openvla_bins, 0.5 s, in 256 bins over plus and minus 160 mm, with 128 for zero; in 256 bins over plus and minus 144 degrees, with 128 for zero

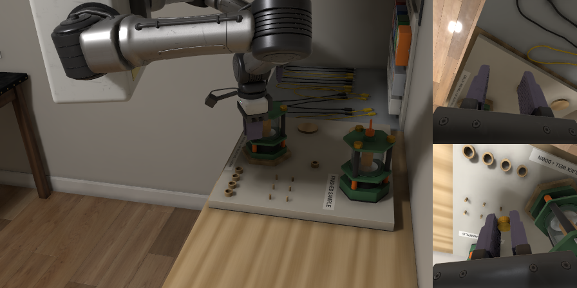R 92 -30 1211, 6 87 48, -21 -46 86, 17. L 175 -213 1555, 5 87 48, 100 -9 4, 42. Base. Camera 728, -6 -87 -48

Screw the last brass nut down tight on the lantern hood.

132 67 153 126 94 109 30 128 128 128 128 128 128 114 128 128 128
